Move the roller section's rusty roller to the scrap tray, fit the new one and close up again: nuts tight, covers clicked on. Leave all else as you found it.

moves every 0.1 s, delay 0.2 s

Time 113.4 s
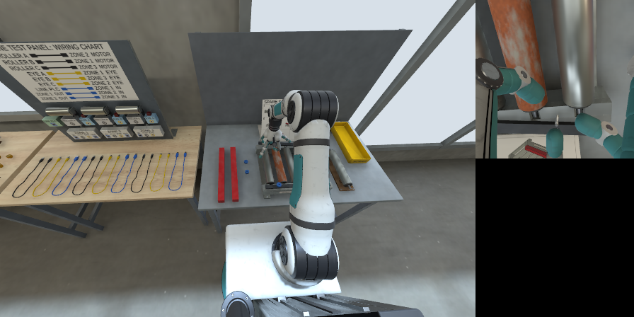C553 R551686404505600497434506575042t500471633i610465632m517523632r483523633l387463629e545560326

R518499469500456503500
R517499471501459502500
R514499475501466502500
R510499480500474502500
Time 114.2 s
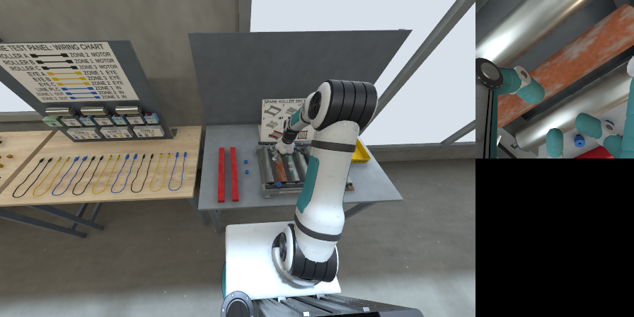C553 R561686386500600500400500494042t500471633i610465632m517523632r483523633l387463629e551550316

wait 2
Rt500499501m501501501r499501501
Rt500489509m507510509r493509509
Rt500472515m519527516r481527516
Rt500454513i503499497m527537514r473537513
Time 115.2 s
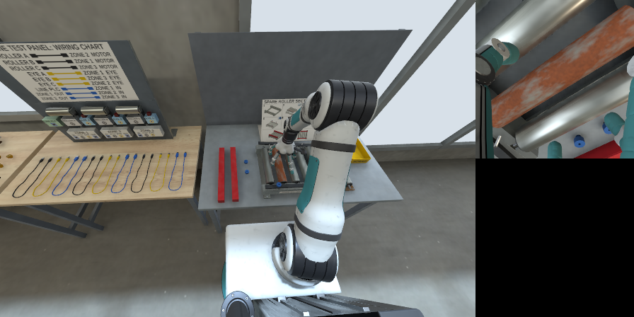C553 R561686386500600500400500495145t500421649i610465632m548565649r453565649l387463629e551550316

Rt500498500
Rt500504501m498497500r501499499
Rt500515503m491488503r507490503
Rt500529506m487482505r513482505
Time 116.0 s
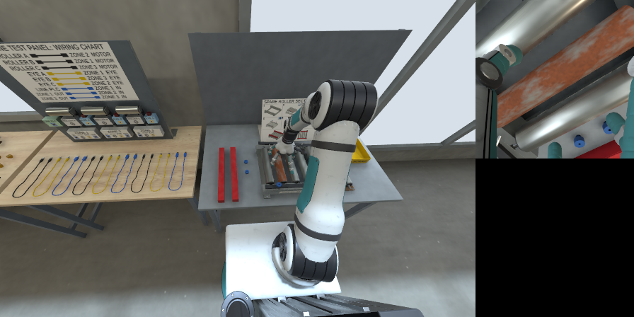C553 R561686386500600500400500495107t500443653i610465632m537551651r462552652l387463629e551550316

Rt500510497m492489498r507490499
Rt500512495m494492497r506492497
Rm496494497r505494497
Rm497496497r504495497
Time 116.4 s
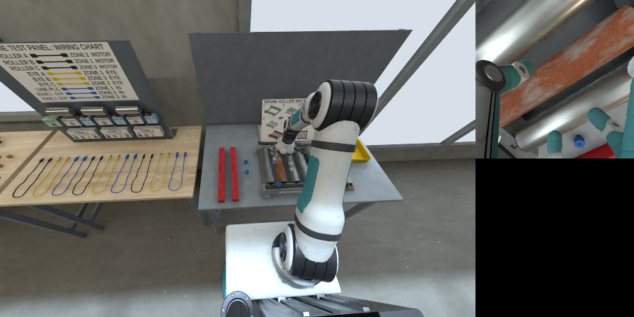C553 R561686386500600500400500495077t500455650i610465632m527537650r472539651l387463629e551550316

Rr503496497
hold
R500500499t500501500i503499497m499499500r501498499
R500508499
R501518499
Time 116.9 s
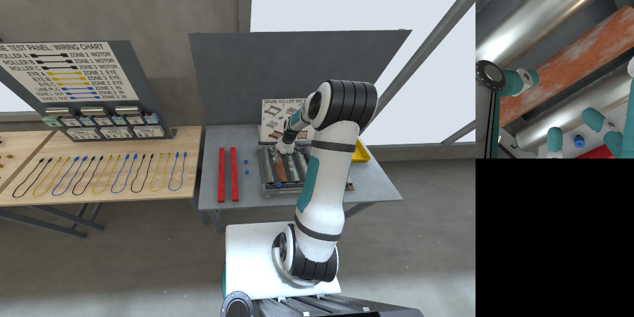C553 R561686386500600500400500495061t500462647i610465632m523531646r477531646l387463629e551550316

R501525499i504498496
R501527499
R500526498i503499497
R500522499i500500499
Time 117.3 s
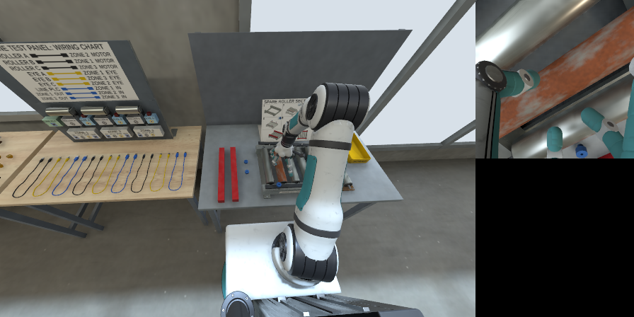C553 R561695386500600500400500495060t500463647i612464630m522531647r477531646l387463629e552554320

R500516499
R501512499i501500499
R501507499i502499498
Ri502499498
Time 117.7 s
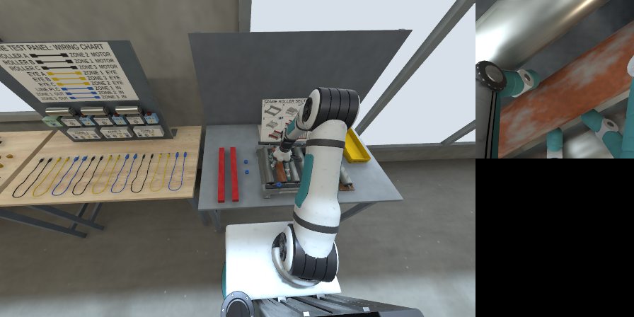C553 R561704386500600500400500495060t500463647i610464632m522531647r477531646l387463629e552560325

Ri504499496
hold
Rt500501500i503499497m499499500r501499500
Rt500505500m497496500r503496500
Rr505494500
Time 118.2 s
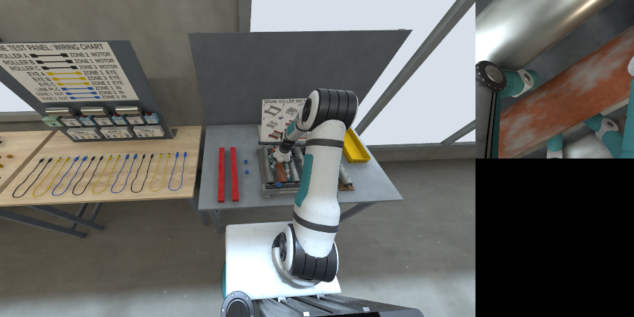C553 R561705386500600500400500495059t500463647i611464631m522530647r478531646l387463629e552560326

Rt500505500m501500500r501499500
Rt500504499m498497499r502497499
Rt500514494i499500500m492489495r507490495l504501504
Rt500523489i497501503m487481491r512482491l506502505
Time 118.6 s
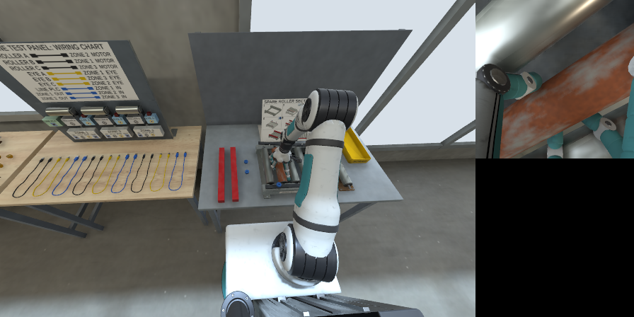C553 R561705386500600500400500495054t500466647i611464631m521529647r480529647l387463629e552560326

Rt500526486i495502505m486479489r513480489l506502505
Rt500526486i495502504r512480489l506502505
Ri495502504r511480490l506502505
Ri496501503l506502505
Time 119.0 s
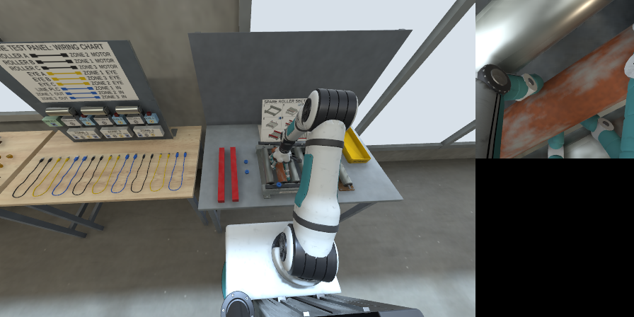C553 R561705386500600500400500495049t500468646i606466636m518527646r482527646l393465634e552560326

Rm489479489l506502504
Ri498502502r510479490l506502504
hold
R500497498501500500500m490478490l506503504
R500496498502499500500
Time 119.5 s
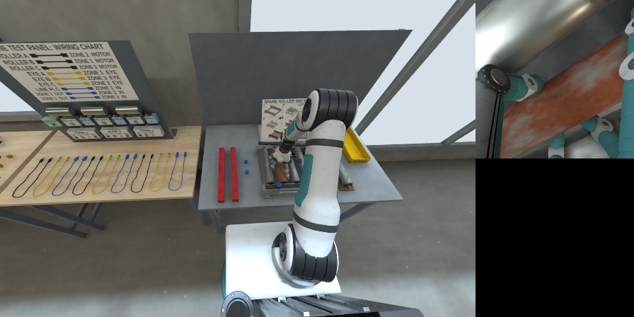C553 R561705386500600500400500495049t500468646i602466638m518527646r482528646l400467639e552561326

R500493498504500500500
R500489498506500500500
R500488500507500500500i498502502m490478489r509478490
R501487502507500500500
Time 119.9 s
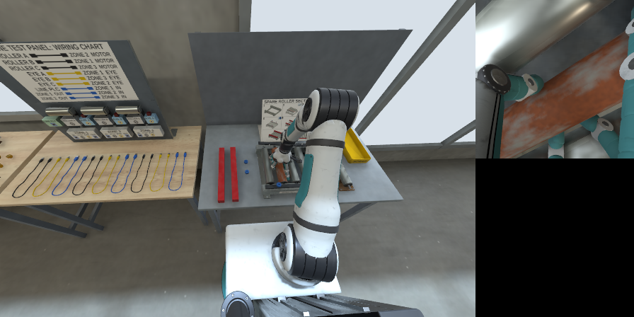C553 R561704386500600504400500495049t500468646i602466639m518527646r482528646l403467641e552558323

R501489504505500500500
R500492505504500500500m491477489r508478490
R499495506
R499496507
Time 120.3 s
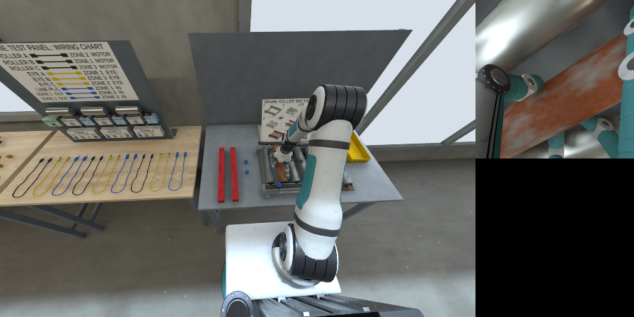C553 R561700387500599512400500494049t500468646i601466639m518527646r482528646l403467641e552555321

R500495506
R501494504
R501491502m492477489r507477490
R500488501
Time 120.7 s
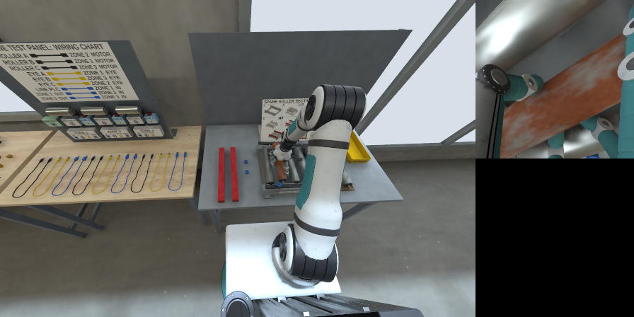C553 R560700390500599513400501495049t500468646i601466639m518527646r482527646l403467641e552556321

R500482500
R500476499
R501472500497500500500
R500473500494500500500
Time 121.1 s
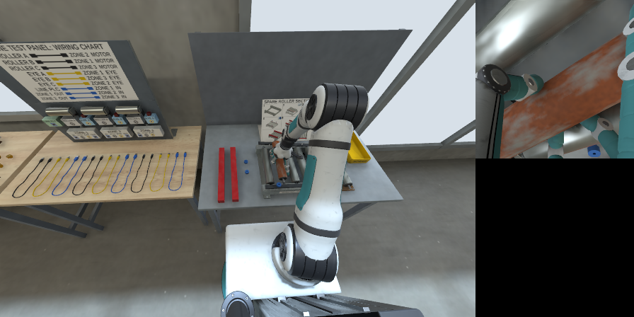C553 R560695391500599513400500495049t500468646i601466639m518527646r482527646l403467641e551552318

R500478502492500500500
R500485501491500500500m493476489
R500491500494500500500
R500495499
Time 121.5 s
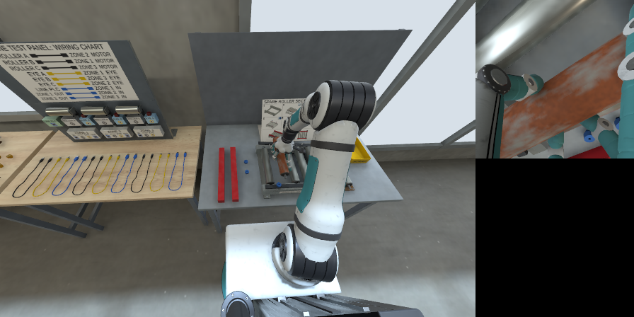C553 R560685392500600504400500495049t500468646i601466639m518527646r482527646l403467641e551551317

Rt500526486r506477490
hold
hold
B500496500
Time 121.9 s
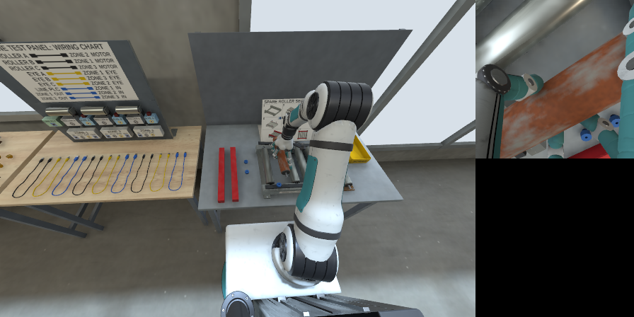C553 R560684391500600500400500495049t500468646i601466639m518527646r482527646l403467641e551552317

B500490500
R502497499m494476489r505477490 B500481500
R503497499500500500500 B500473500
B500465500
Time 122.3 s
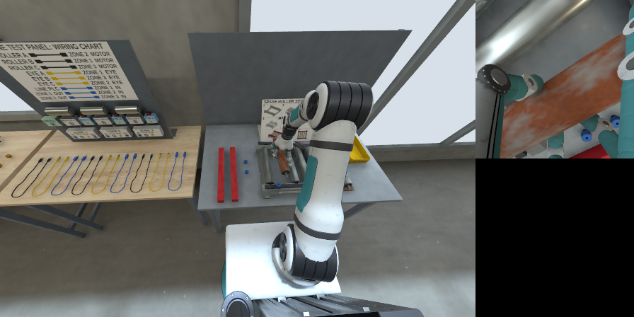C553 R561684391500600501400500495049t500468646i601466639m518527646r482527646l403467641e553552317

B500458500
B499451500
B499445499
B500440499
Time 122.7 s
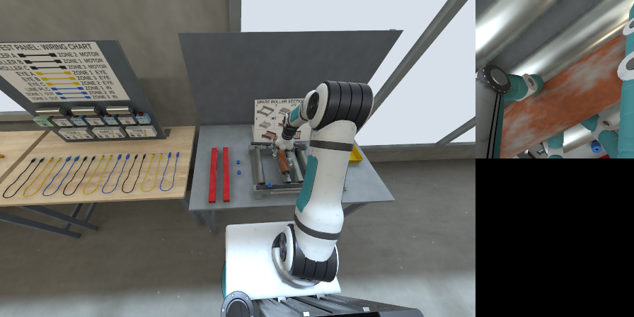C553 R561684391500600500400500495049t500468646i601466639m518527646r482527646l403467641e554552317

Rm495476490r504476490 B500436500
B500433500
B500430500
B500429499
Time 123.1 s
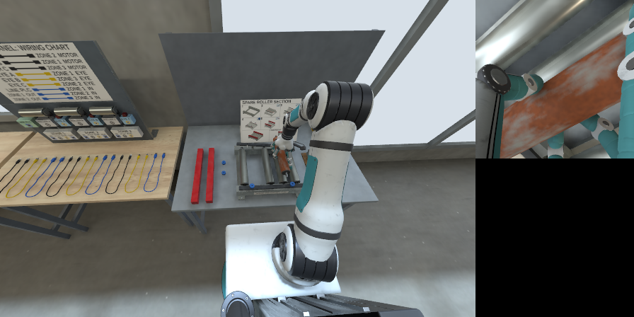C553 R561684391500600500400500495049t500468646i601466639m518527646r482527646l403467641e551552317

B499428499
B499428499
B500429500
B500431500
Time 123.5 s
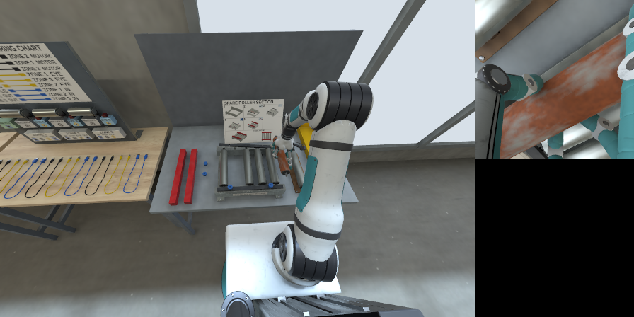C553 R560684391500600500400500495049t500468646i601466639m518527646r481527646l403467641e551552317

B500434500
Rm496476490r503476491 B499439500
B499444500
B500449500
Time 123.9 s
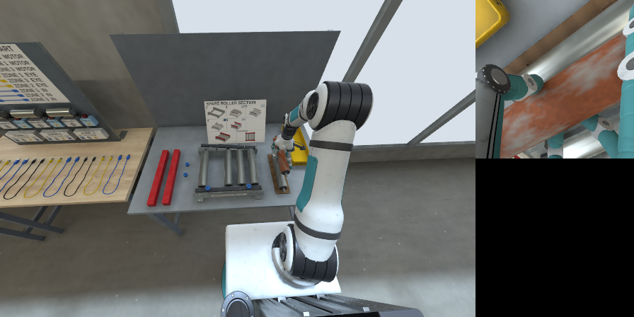C553 R560685391500600500400500495049t500468646i601466639m518527646r481527646l403467641e553552317

B500455499
B500462499
B500470500
B500478500
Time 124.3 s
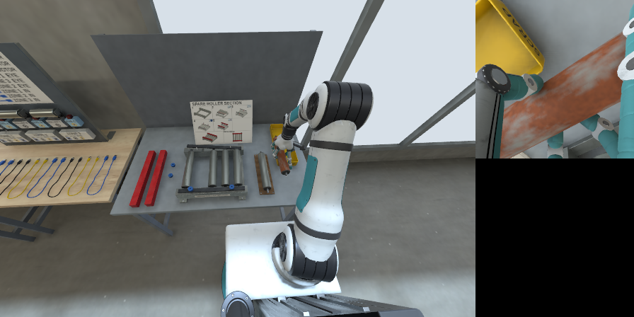C553 R560684391500600500400500495049t500468646i601466639m519527646r481527646l403467641e550552317

B500486500
Rt500526487m497476490r502476490 B500493500
hold
hold
